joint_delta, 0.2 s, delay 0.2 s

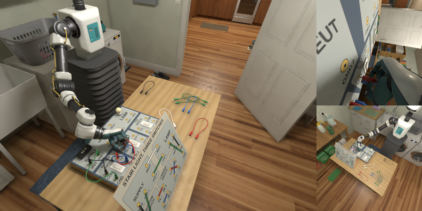R joints 27 33 66 85 -55 -130, 623 -399 66, 84 -9 -54, 14 99 5, 0, tips 16 37 105, 19 57 108, 6 45 62, -10 43 56, -22 42 51. Torso joints 446. Base. Camera 1019 -761 830, -38 64 -67, 85 53 3

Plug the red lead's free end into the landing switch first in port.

R508495465511499467501t504519489i504480486m500500500r500500500l501499501 B500500500
